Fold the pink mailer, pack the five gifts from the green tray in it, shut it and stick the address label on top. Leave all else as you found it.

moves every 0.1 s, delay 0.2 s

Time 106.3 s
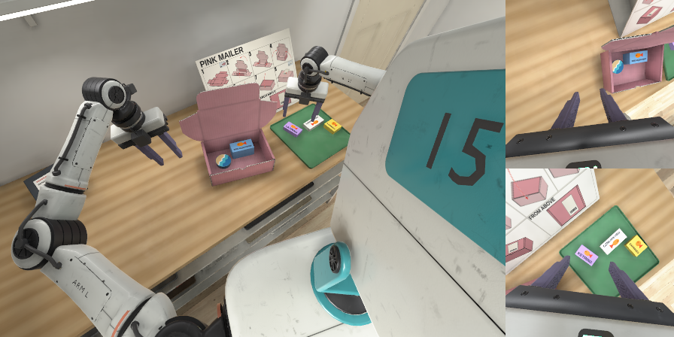C557 R552661415505598520597500476096e601588349 L445648354524597508592474530050e415610280

R495503500500513500500
hold
hold
hold
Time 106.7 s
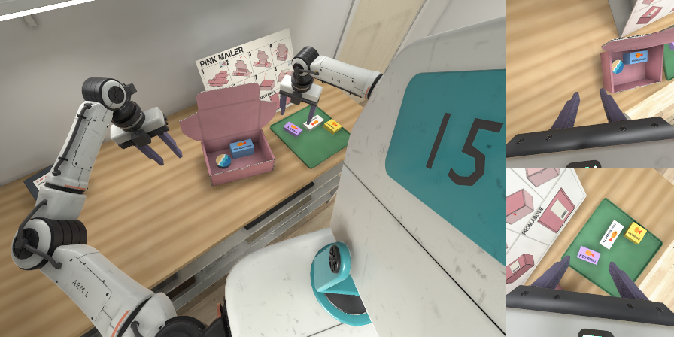C557 R549662415510598518589500454096e595589349 L445648354524597508592474530050e415610280

R503516502500500500494
R505532504500501500500
R506538505
R505533505
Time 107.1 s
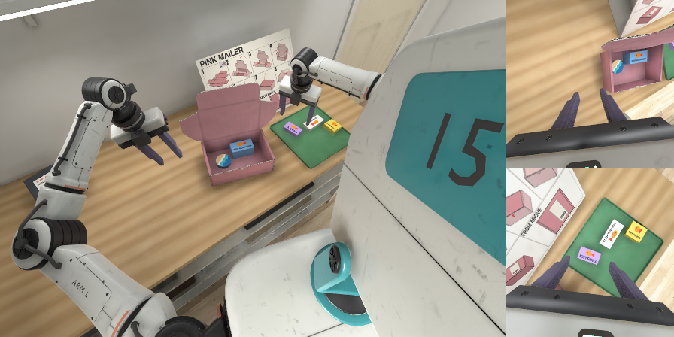C557 R549663416510598519588500453096e595590350 L445648354524597508592474530050e415610280

R503528504
R502523504
R501513503
hold
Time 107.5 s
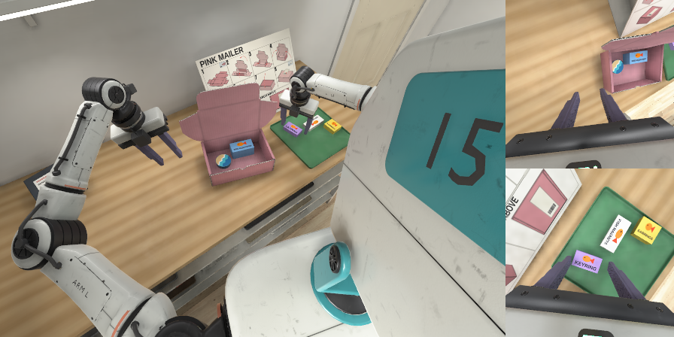C557 R552680418510598518588500452090e594598351 L445648354524597508592474530050e415610280

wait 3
R500500500500500500460
R500500500500500500460
R500500500500500500460
hold
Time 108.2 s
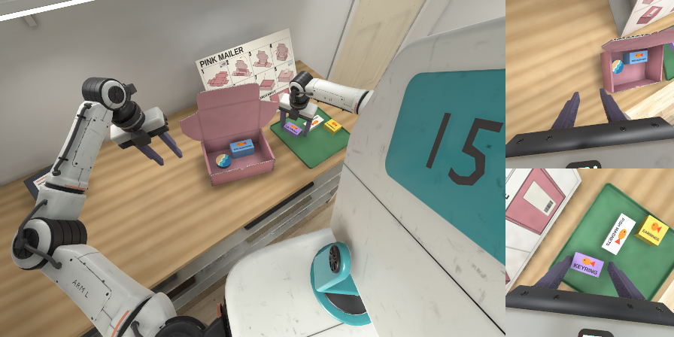C557 R552683418510598518588500452090e594600351 L445648354524597508592474530050e415610280

R500500500500500500460
R500501500500500500490
R500489500500500500490e501490498
R500469499500498500490
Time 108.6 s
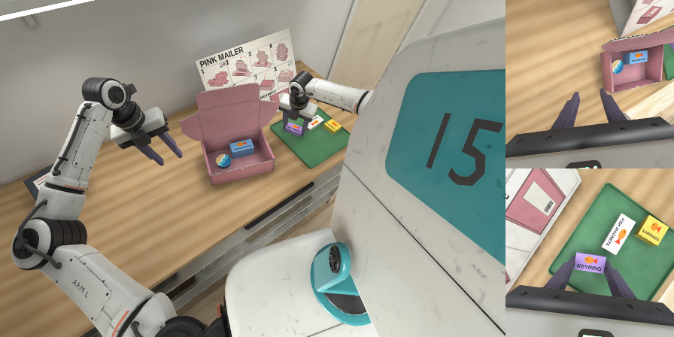C557 R552683418510598518588500452069e594600351 L445648354524597508592474530050e415610280

R501460498500493500500
R503468497500488500500
R503479496500485500500
R503485495499483500500
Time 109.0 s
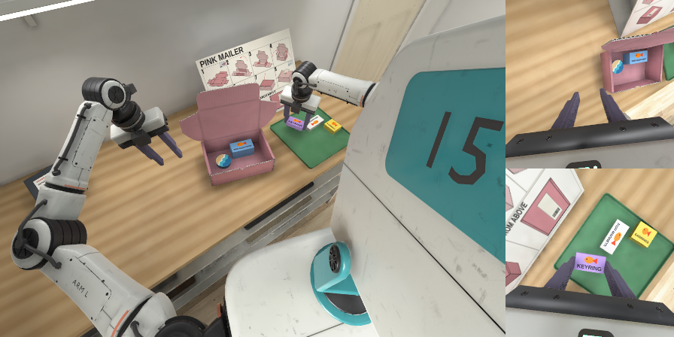C557 R552672418509598519590500457069e596594350 L445648354525597508592474530050e415610280

R503488494499483500500
R502489492500483500500
R499490488500483500500
R496492482499484500500
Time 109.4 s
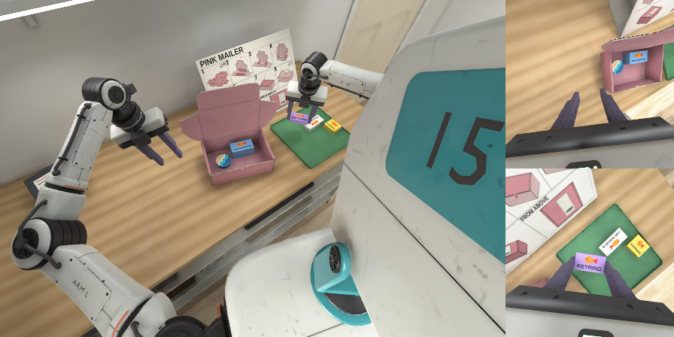C557 R553665416504598520598500480069e603589349 L445648354525597508592474530050e415610280

R491494473499484500500
R485497462500485500500
R476499460500487500500
R467500464499490500500e491491499
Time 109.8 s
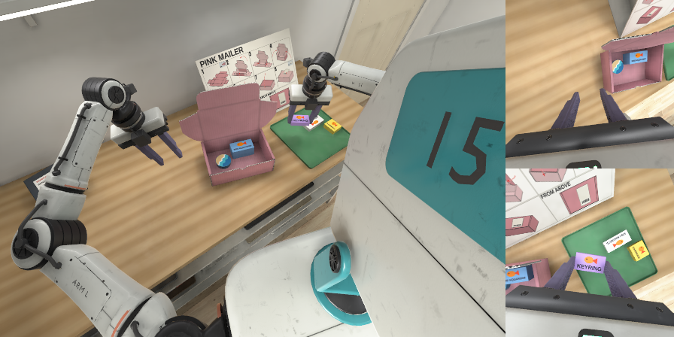C557 R552661408499598521600500505069e611586347 L445648354525597508592474530050e415610280

R460501471499493500500
R455500477499495500500
R453500481499495500500
R453500482500496500500
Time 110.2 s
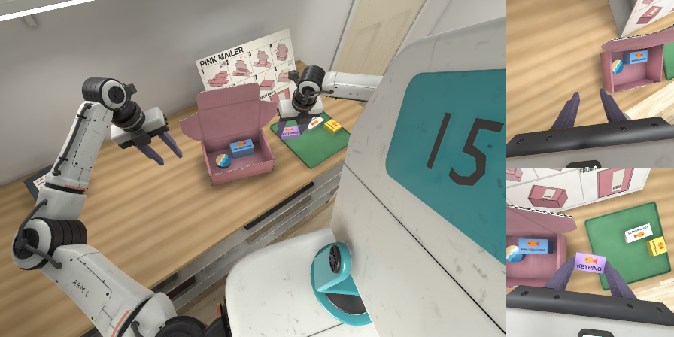C557 R539661392496598521598500521069e609583347 L445648354525597508592474530050e415610280

R453501481500496501500
R453502481500496501500
R463512485500497500500e468504498
R477526491
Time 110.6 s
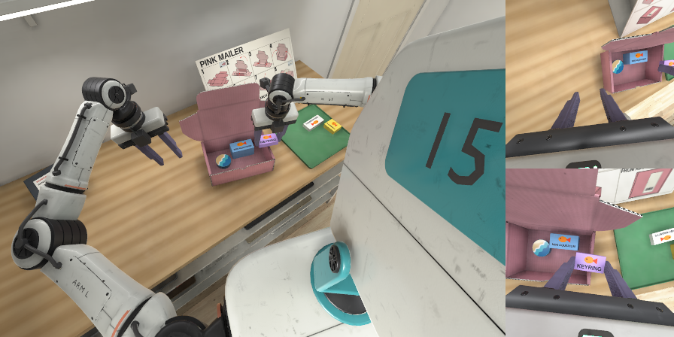C557 R521661384495598520596499527069e593583347 L445648354524597508592474530050e415610280

R490537497500499501500
R497541499
R500535500
R500525500
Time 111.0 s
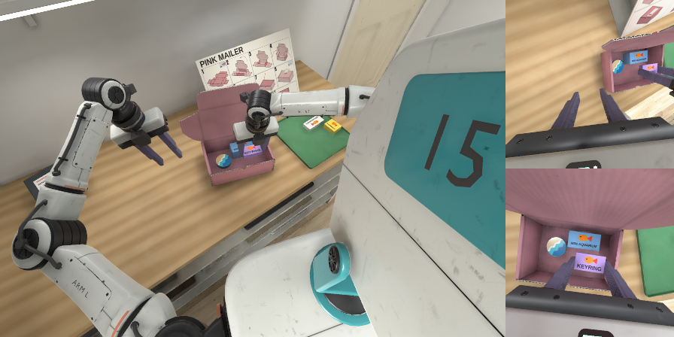C557 R507671378494598519595499531069e582588347 L445648354524597508592474530050e415610280

R500515500
hold
hold
hold
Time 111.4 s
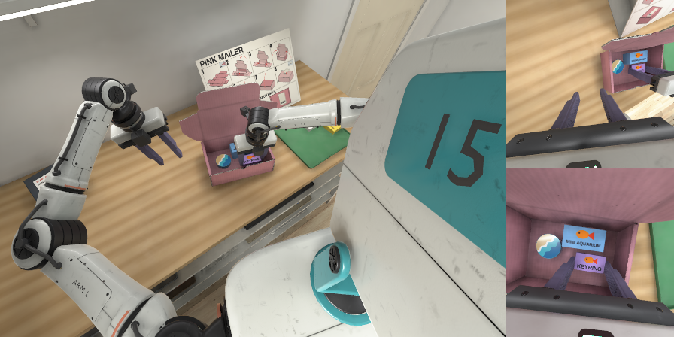C557 R507683378494598519595500531069e581594349 L445648354524597508592474530050e415610280

R500500500500500500512
hold
hold
hold
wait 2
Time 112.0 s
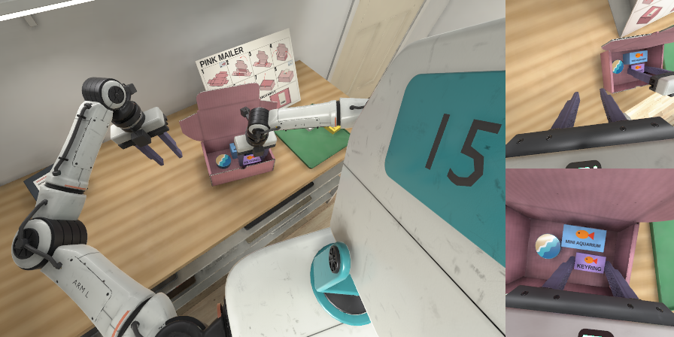C557 R507683378494598520595500531073e581594349 L445648354524597508592474530050e415610280

R500497500
R500482500
R500466500
R502455501
R507453502e509475495
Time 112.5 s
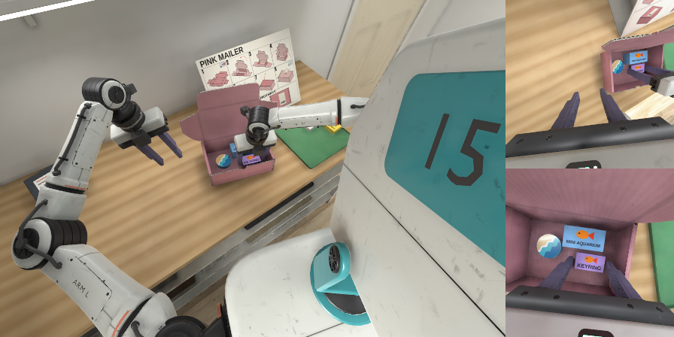C557 R507680378494598519595500531081e581593348 L445648354524597508592474530050e415610280

R522466509501502500500e520479497
R538482515501503499500
R547493519501504499500
R549497520501504500500
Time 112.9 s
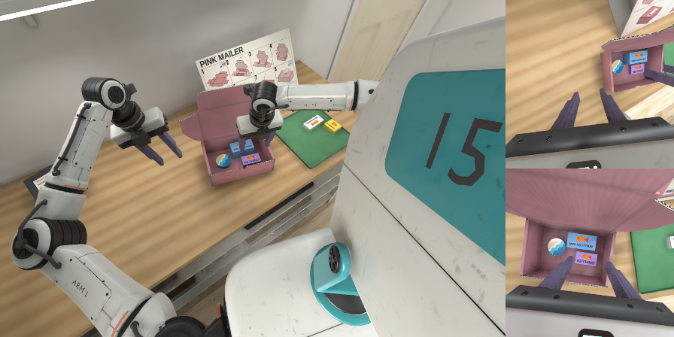C557 R511662380494598521595500530081e587583347 L445648354525597508592474530050e415610280

R549498520501504500500
R548499521501505499500
R546500525502507498500e526500495
R542500531503509498500e517499496
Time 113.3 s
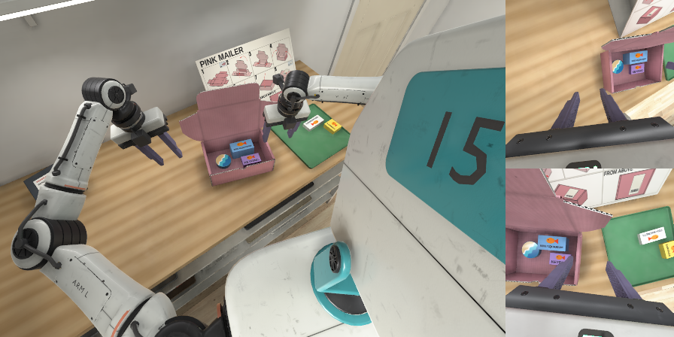C557 R532660389495597523597500524081e605582347 L445648354525597508592474530050e415610280

R533499536504512498500
R524499538505515498500
R516501532505517498500
R512502525506517498500
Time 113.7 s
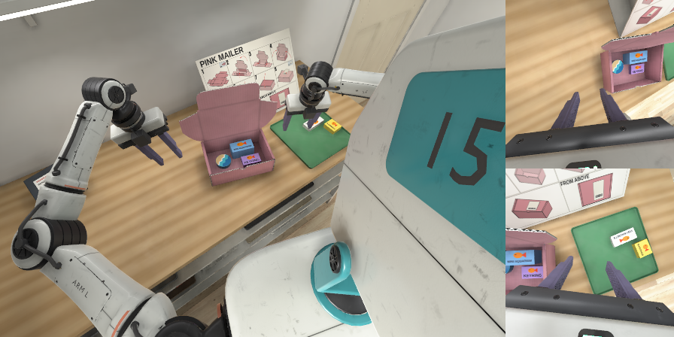C557 R548659400499597526599497513081e613582346 L445648354525597508592474530050e415610280

R511503518506517498500
R511503514506517498500
R509503511506517498500
R509503509505516498500
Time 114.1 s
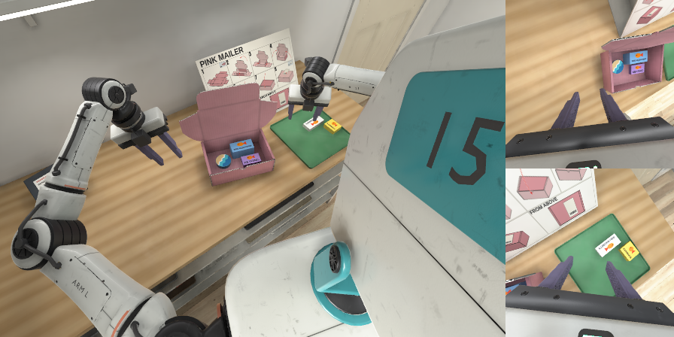C557 R556660414510594533599495485081e608584347 L445648354524597508592474530050e415610280

R508503507505516498500
R509503506506517498500
R509504505506517498500
R509504505505516499500
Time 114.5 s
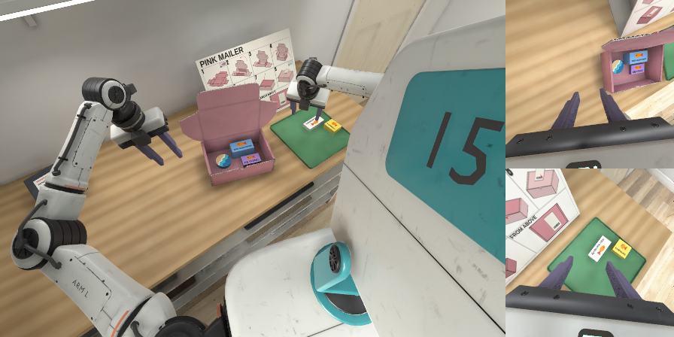C557 R560661419522591536591494460081e602585348 L445648354524597508592474530050e415610280

R508503505505516499500
R508503505505517498500
R508504504505517498500
R507503504505515498500
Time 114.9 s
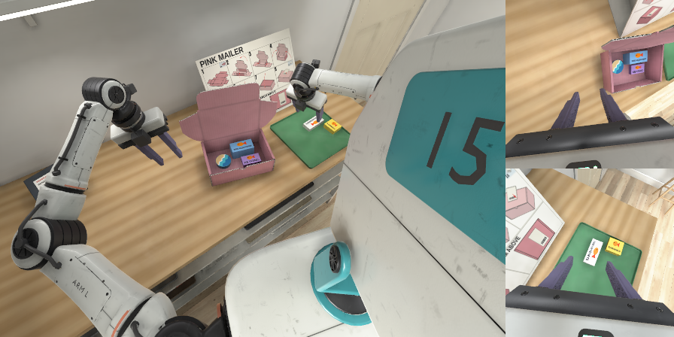C557 R564663421533587537578497437081e597586349 L445648354524597508592474530050e415610280

R505502502503509499500
hold
hold
hold
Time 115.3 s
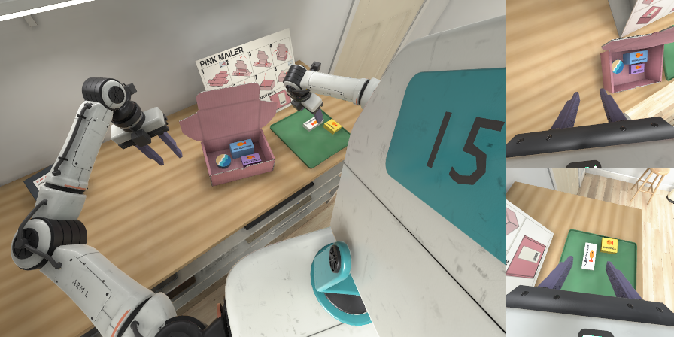C557 R566664423542584534563500422081e591590349 L445648354524597508592474530050e415610280

R507512504500500500479
R513525507
R516531509500501500500e506522504
R515528509
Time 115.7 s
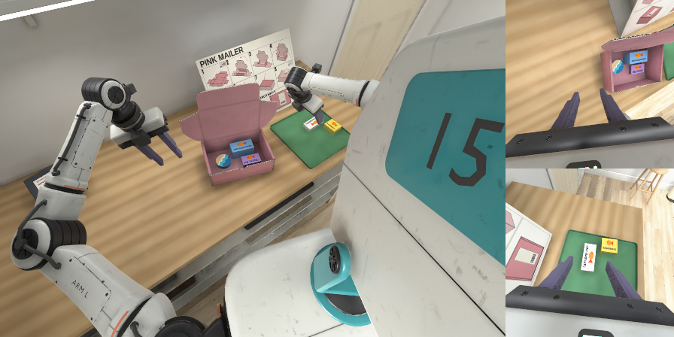C557 R569668424542584534563500422081e591591349 L445648354525597508592474530050e415610280

R513526509
R511521508
R506513505
hold
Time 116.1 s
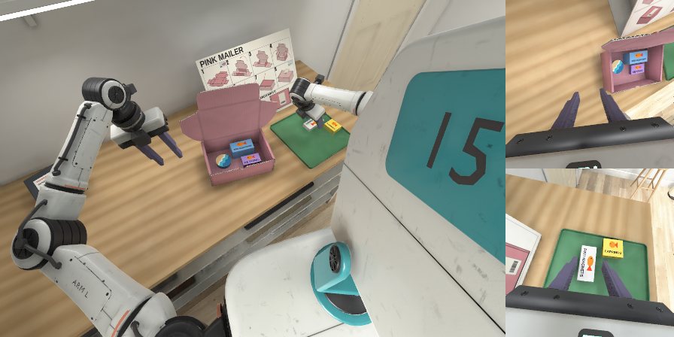C557 R575680428542584533562500421060e593599351 L445648354524597508592474530050e415610280

hold
R500499500
R501500500500500500460
R500500500500500500460
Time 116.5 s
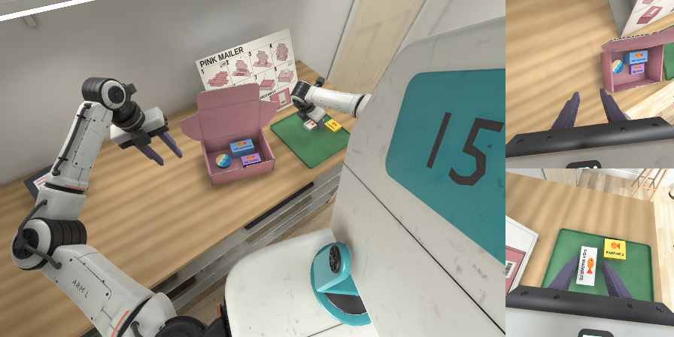C557 R576682428542584534562500422060e593602351 L445648354524597508592474530050e415610280

R500500500500500500460
hold
R500500500500500500460
hold
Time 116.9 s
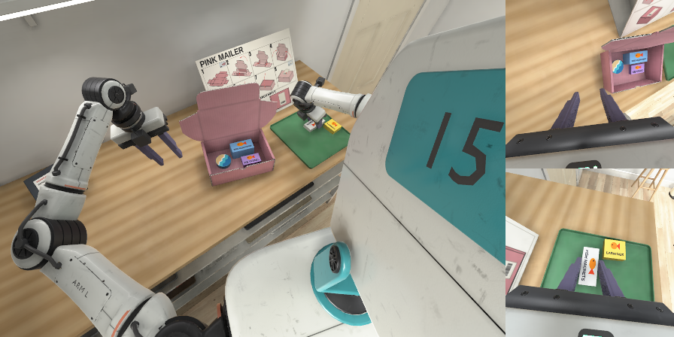C557 R576682428542584534562500422041e593602351 L445648354524597508592474530050e415610280

R499496500
R498478499500498500500
R496460498500495500500
R491464494500490500500
R484478490500485500500
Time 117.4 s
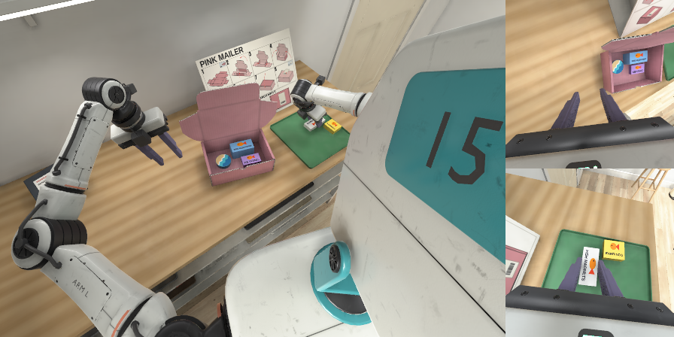C557 R575678428542584534563500423039e594599351 L445648355524597508592474530050e415610280

R482488489500483500500
R482491489500482500500
R482492489500482500500
R482491489499482500500
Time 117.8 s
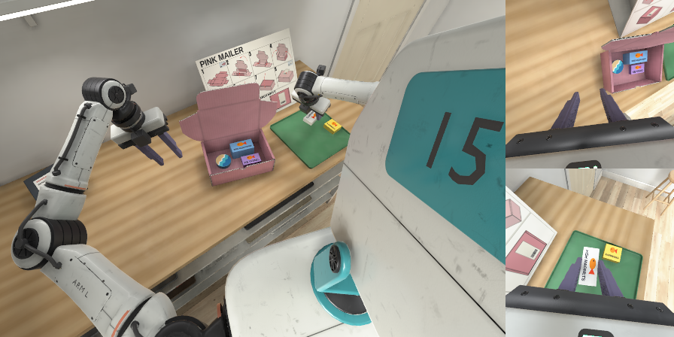C557 R569667425534584543578501437039e602589349 L445648354525597508592474530050e415610280

R482492488499483500500
R482492487500483500500
R481493485500482500500
R482494482500482500500
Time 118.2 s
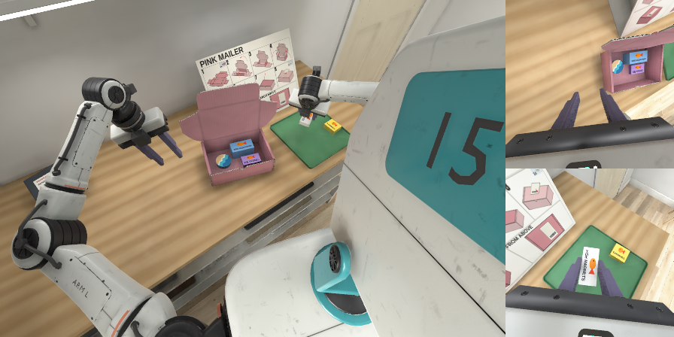C557 R562663419521584550592500461039e608585347 L445648354525597508592474530050e415610280

R483496476500482500500
R483497471499482500500e515491492
R481498466499482500500
R476499463499483500500
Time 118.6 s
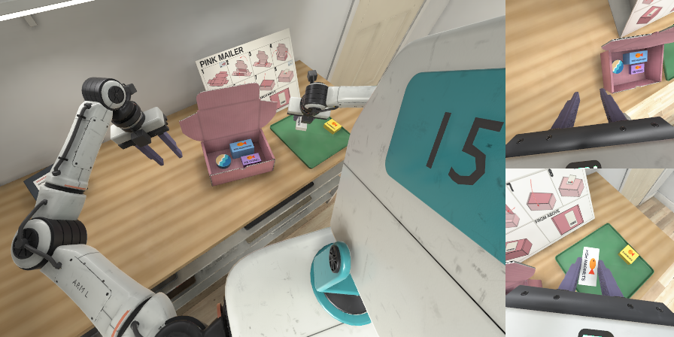C557 R554660411507583555599500487039e615582345 L445648354525597508592474530050e415610280

R466500468500486500500
R455501476500490500500
R449501482499494500500
R448500486499496500500e456497507
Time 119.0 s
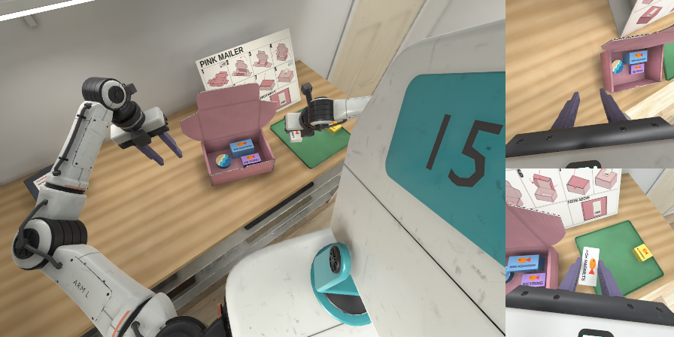C557 R543660396493583555599500512039e617579343 L445648354524597508592474530050e415610280

R447500487500496500500e455499505
R447500487500495501500e456501502
R447500487500495501500
R447499487501496501500
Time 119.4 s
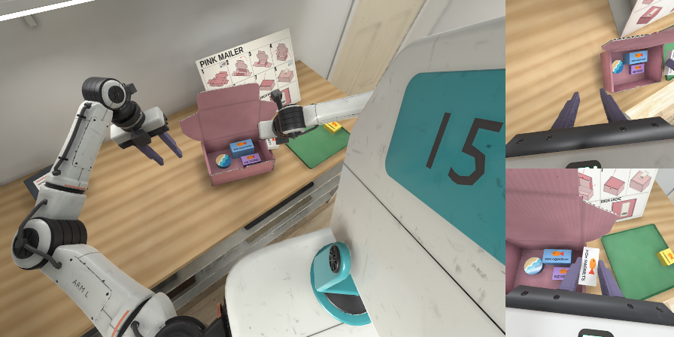C557 R520660388490584553598499520039e598578346 L445648354524597508592474530050e415610280

R447500487501496500500
R448501487500495500500
R452507488500496501500
R459515491500497501500
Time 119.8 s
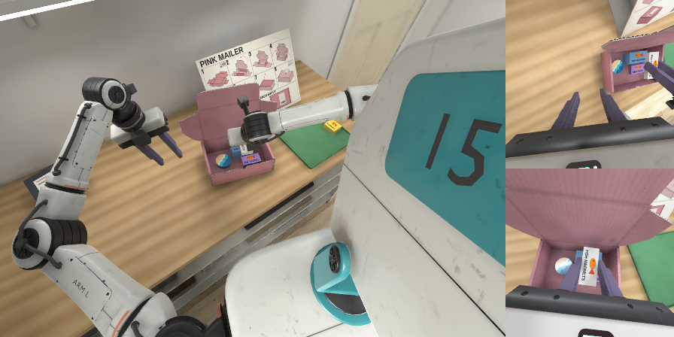C557 R497660382486584553597499526039e578580344 L445648354524597508592474530050e415610280

R475529496
R491538501501499501500
R500534503501499501500
R501523501
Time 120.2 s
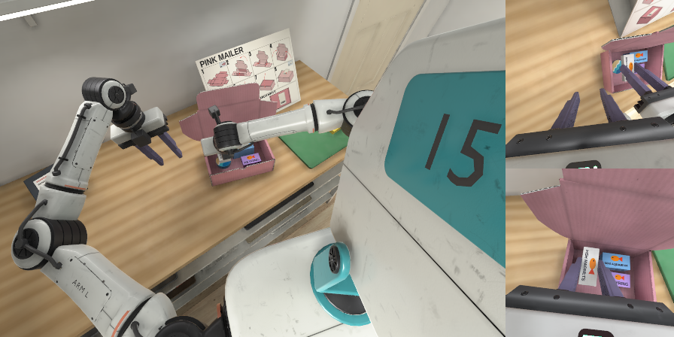C557 R480667377484584551595499530039e563588341 L445648354524597508592474530050e415610280

R500511500
hold
hold
hold
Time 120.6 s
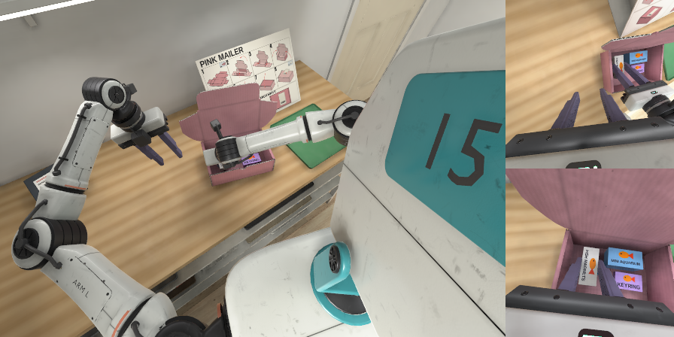C557 R480678378483584552595500531039e561594341 L445648354524597508592474530050e415610280

hold
R501500500500500500512
hold
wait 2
R500497500
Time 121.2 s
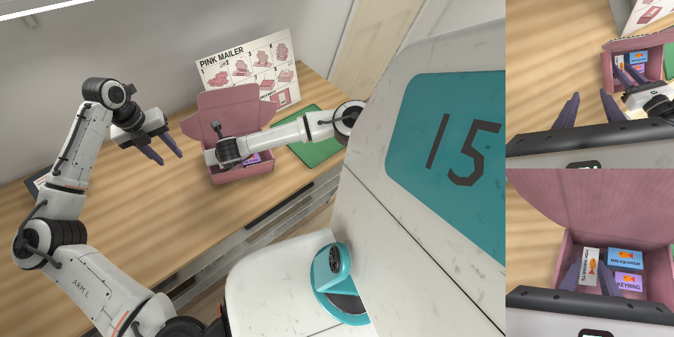C557 R480678378483584552595500531039e561594342 L445648354524597508592474530050e415610280

R500482499
R502467498
R511461499500501500500
R523464501
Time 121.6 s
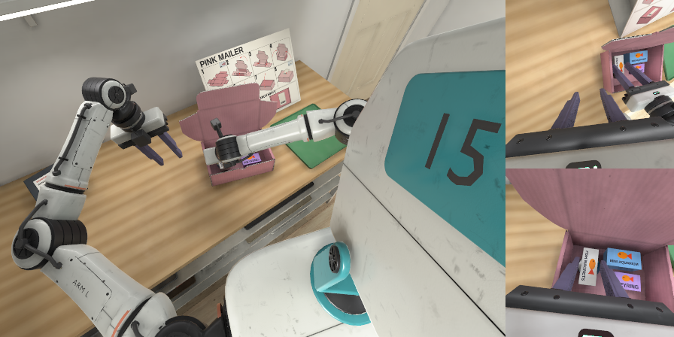C557 R480677378483584552595500531051e562592341 L445648354524597508592474530050e415610280

R536478507499502500500
R546492512499503500500
R551499515499504500500
R552500515499504500500e543491504
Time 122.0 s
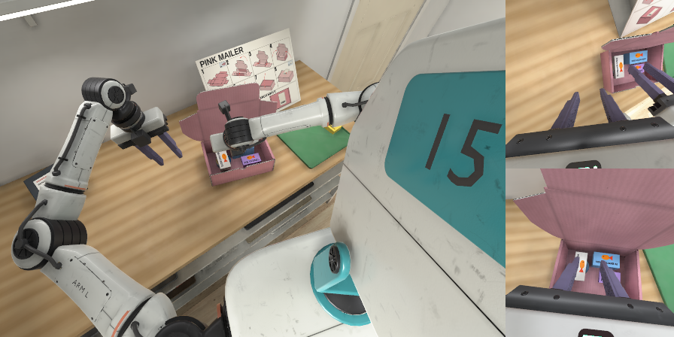C557 R489660379484584552596500529051e573582343 L445648354525597508592474530050e415610280

R551500514499504499500
R551499514499504499500
R551499515499505500500
R551500516499507500500
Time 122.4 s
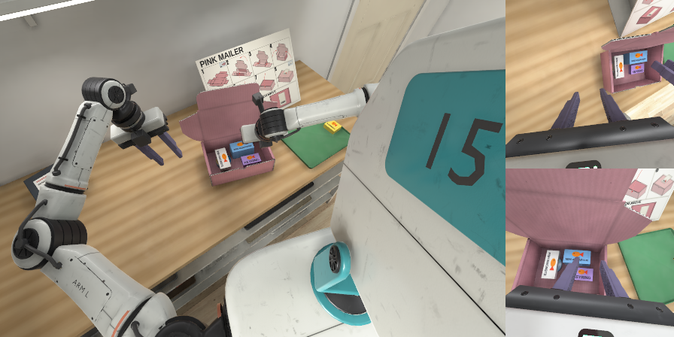C557 R509660385486584552597501525051e592579346 L445648354525597508592474530050e415610280

R549501517498511500500
R546501517497515500500
R541502517497517500500
R536502516497517501500e509500498
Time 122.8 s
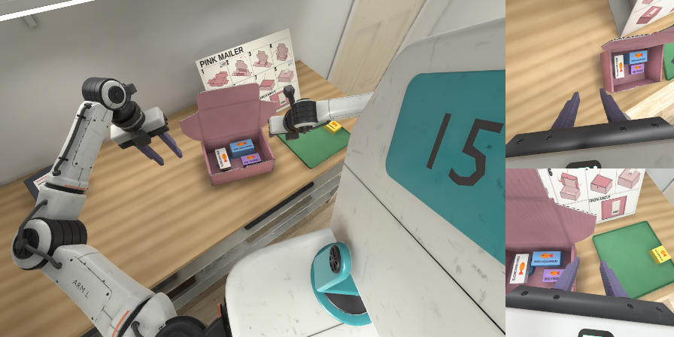C557 R534660393491585552599502513051e610579345 L445648354525597508592474530050e415610280

R533502515496518501500
R532502515497518500500
R532503514497517500500
R532502514497517501500
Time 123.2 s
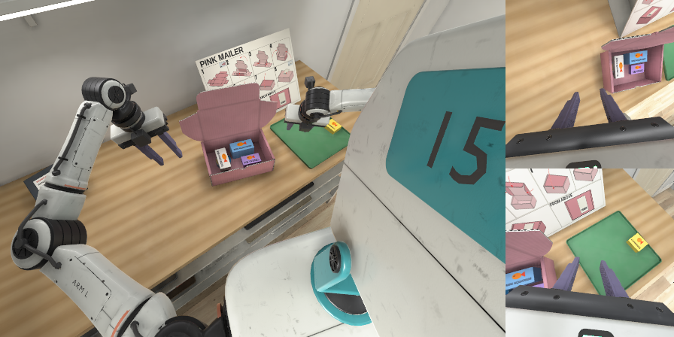C557 R548660400501587549600504491051e616580344 L445648354525597508592474530050e415609280

R532501514497518501500
R531502514497518501500
R531502514497517501500
R532502514497517500500
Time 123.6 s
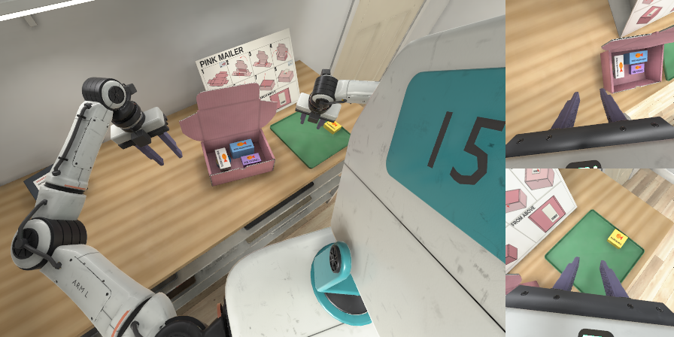C557 R564661408514590541592503461051e618582344 L445648354524597508592474530050e415610280

R532502514497517500500
R530502514498517501500
R531502513498517501500
R529501512497516500500
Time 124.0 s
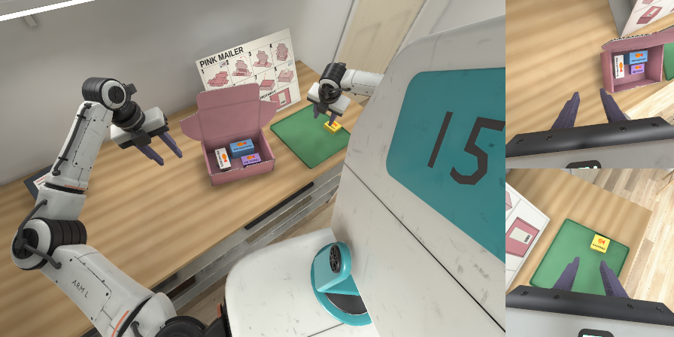C557 R578662414523592531579502438051e619585345 L445648354524597508592474530050e415610280

R517500508498510500500
R505500503
L500500500
hold
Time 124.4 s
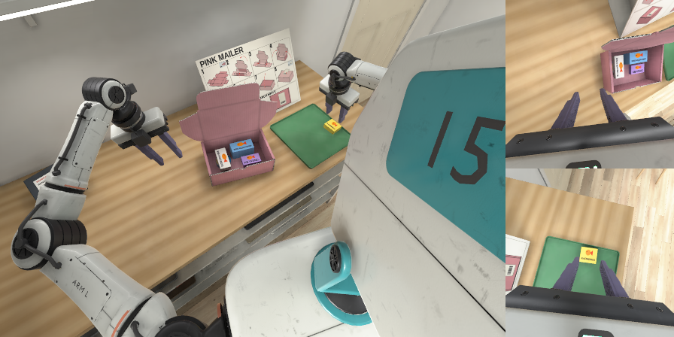C557 R589663419528594522563500422051e617588346 L445648354524597508592474530050e415610280

R500502501500500500524
R504514503
R507527504500499500500e500509502
R509532505500498500500
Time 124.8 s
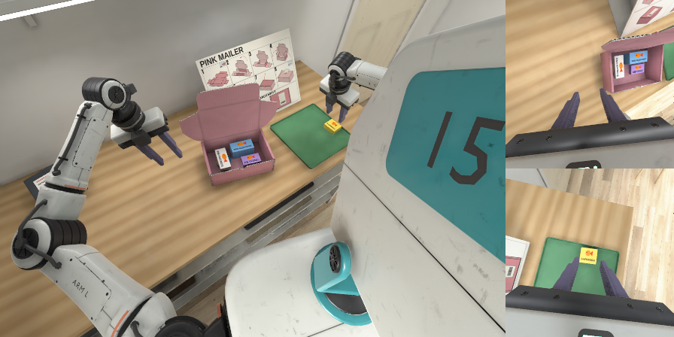C557 R589663419528593522563500422051e617588346 L445648354524597508592474530050e415610280

R507531506501498500500
R508529506
R508525506
R504515504
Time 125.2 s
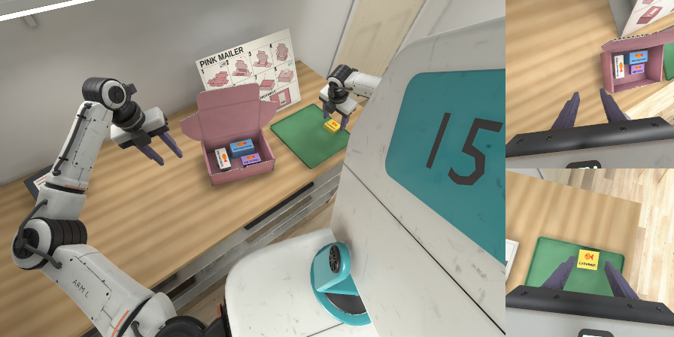C557 R593676422527593523565500424075e617593348 L445648354524597508592474530050e415610280

hold
hold
hold
R501500500500500500460
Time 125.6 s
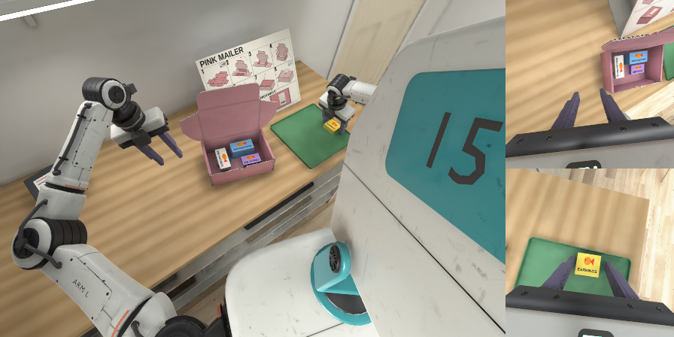C557 R595683424527593523565500424075e616597348 L445648354524597508592474530050e415610280

R501500500500500500460
R500500500500500500460
hold
R500500500500500500460
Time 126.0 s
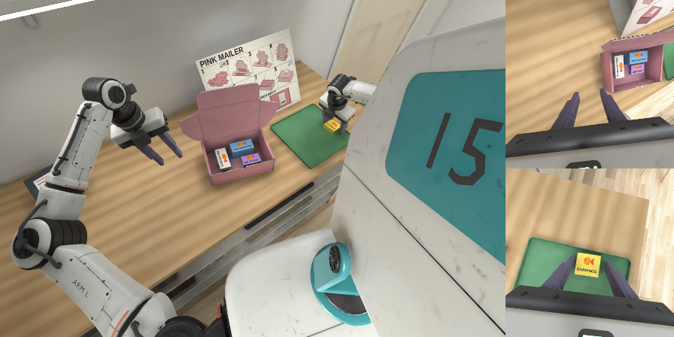C557 R595683423527593524565500424074e616597348 L445648354524597508592474530050e415610280

R500500499500500500490
R499497499500499500490
R495480497500498500490
R489464494500496500500
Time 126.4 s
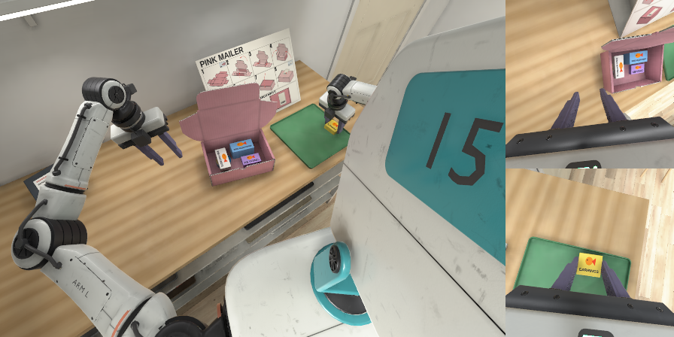C557 R594683423527593524565500424054e617597348 L445648354524597508592474530050e415610280

R476468486499491500500
R464482479499486500500
R458489476500483500500
R456489475500483500500e497486497
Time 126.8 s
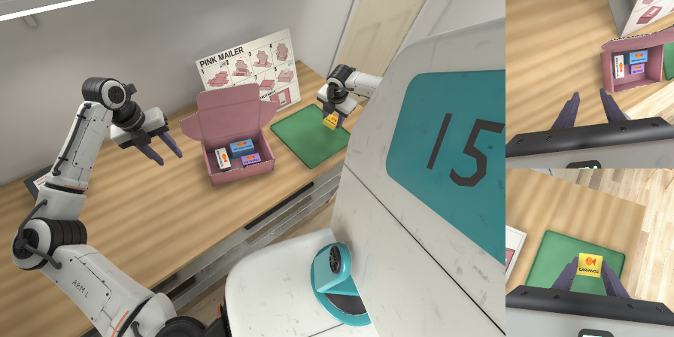C557 R587671419525593526573500431054e619591347 L445648354524597508592474530050e415610280

R456490474499483500500e493487498
R457491474499483500500e492489499
R457490475499483500500
R456489475499483500500
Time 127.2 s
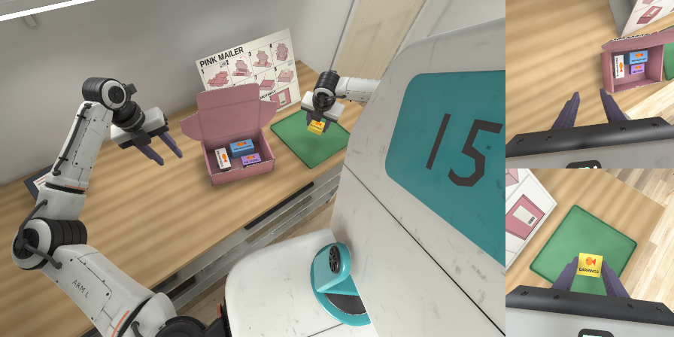C557 R568666407517593532588500453054e617585345 L445648354524597508592474530050e415610280

R456491475500483501500
R456492476500483501500
R455494478499483500500
R454496480499483500500e476495502
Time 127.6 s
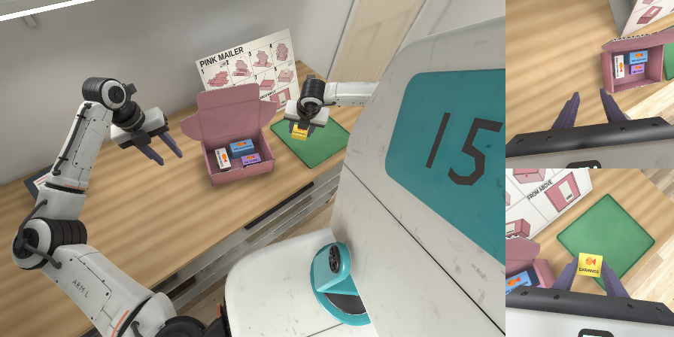C557 R551662397510593535597500474054e612581345 L445648354524597508592474530050e415610280

R454499482500483500500
R454500483500483500500
R453500484500482501500
R454502484500483501500
